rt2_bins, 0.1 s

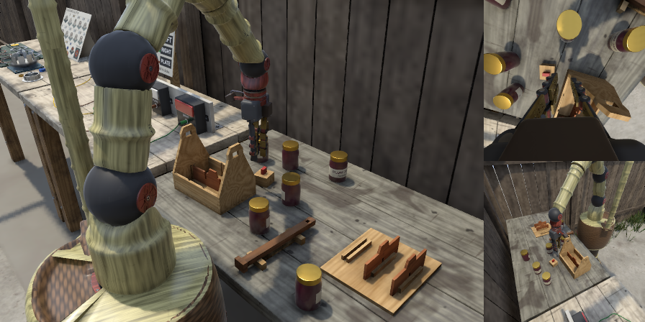R 458 381 145, 0 1 -100, -74 -68 0, 28. Camera 14 -703 767, 30 82 -49, 93 -37 -5

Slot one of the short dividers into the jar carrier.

0 135 109 128 127 128 143 201
